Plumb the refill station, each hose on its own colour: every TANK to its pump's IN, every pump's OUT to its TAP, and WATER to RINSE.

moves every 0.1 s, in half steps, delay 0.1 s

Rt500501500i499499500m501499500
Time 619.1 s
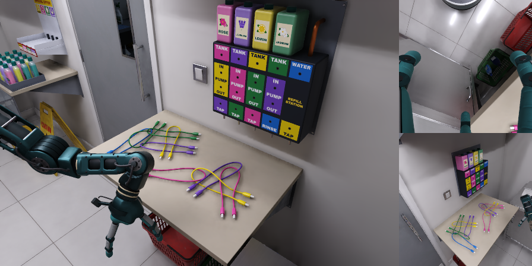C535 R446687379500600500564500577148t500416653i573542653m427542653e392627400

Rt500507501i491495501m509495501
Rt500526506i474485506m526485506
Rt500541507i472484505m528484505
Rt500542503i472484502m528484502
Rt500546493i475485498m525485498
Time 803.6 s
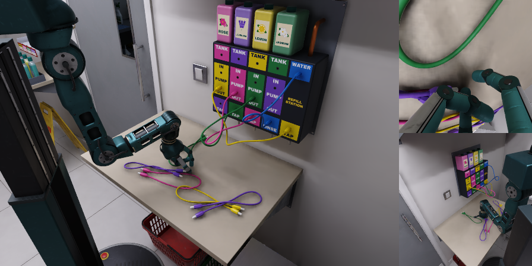C535 R482705474549587497586451484031t500530606i518510653m482511652e412654440

R497502483500500502500
R493500476500498502500
R490500478500496502500m499501500
R487500485500496502500
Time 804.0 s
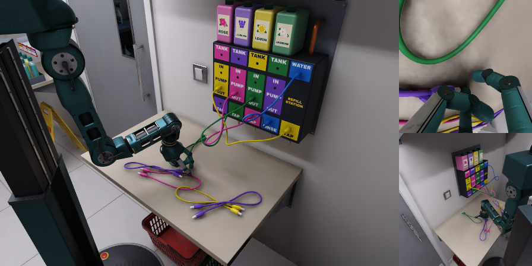C535 R482705471548588497587452484031t500530606i518510653m482511652e411654439

R481500494500496500500
R478500499500496500500
R479500502500496500500
R485500501500496500500m501500500
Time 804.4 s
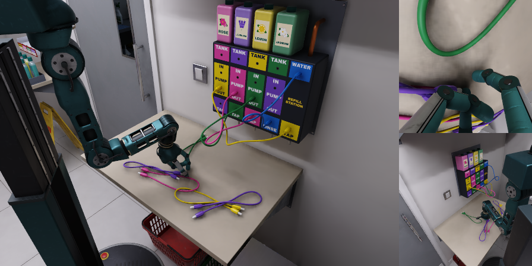C535 R478705469547588499587453487032t500529606i518510653m481511652e407655437

hold
hold
hold
R500492500506504499500
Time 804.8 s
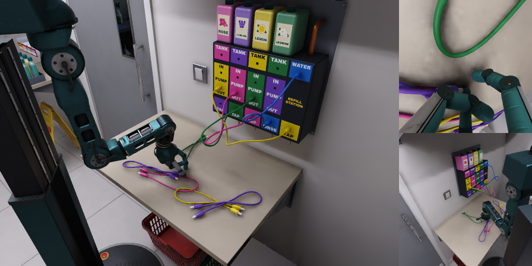C535 R476705469547588500587453488032t500530606i518511653m481511652e407655437

R500486498513506497500
R494484489520506494500
R488484481524506491500
R481488475526506491500
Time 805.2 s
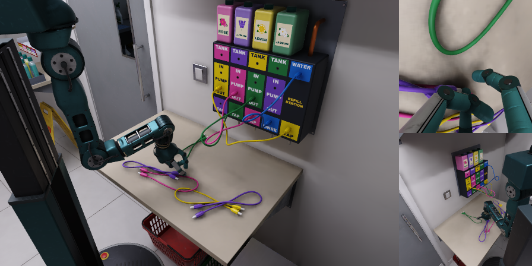C535 R476703468550586507586452480031t500529606i518511653m481511652e401655434

R479494473524504495500
R483498482515502497500
hold
hold
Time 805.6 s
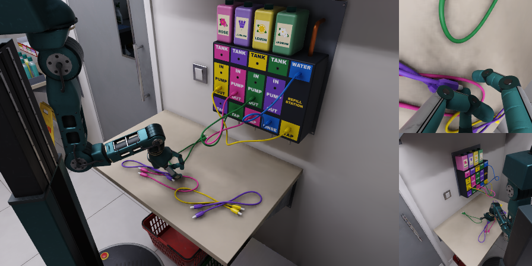C535 R472701464553583517583453472031t500530606i518511653m481511652e394654432

hold
R500498498485496501500
R496496497471496500500
R492496498463506500500
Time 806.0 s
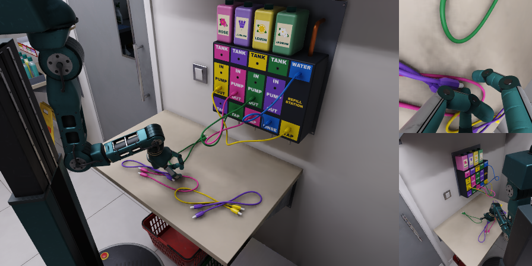C535 R472701464553584513584451476031t500530606i518511653m481511652e395654432

R490500498461516502500
R490506500462520504500
R491508502467516503500
R493506503479510502500
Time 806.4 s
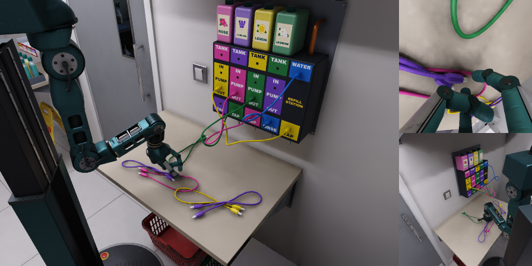C535 R470702463551584485582446481031t500529606i518511653m481511652e401655434

hold
R498500498
hold
hold
